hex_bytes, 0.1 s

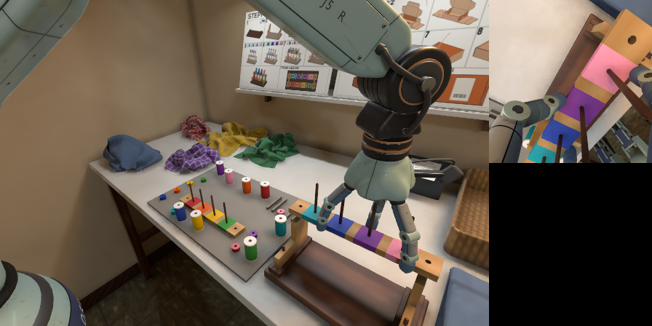R 191 307 317, 3 100 4, -69 4 -72, 95, tips 0 -14 148, 66 37 147, -66 38 147. Base. Camera 1228, -4 46 89, 100 8 0

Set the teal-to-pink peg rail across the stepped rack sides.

8057FF81A8008008006FE800800800800800800800800800800800800
